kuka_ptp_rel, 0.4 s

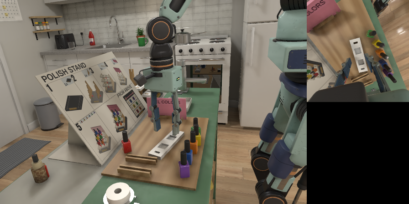R joints -53 52 -18 94 23 37 128, 434 338 71, 0 -1 -100, -97 25 0, 53. Torso joints 442. Base. Camera 271 905 376, 31 -88 -35, -95 -30 -8

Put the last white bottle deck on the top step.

PTP_REL {A1 -0.19, A2 2.14, A3 0.72, A4 -0.58, A5 0.94, A6 -1.98, A7 0.46}
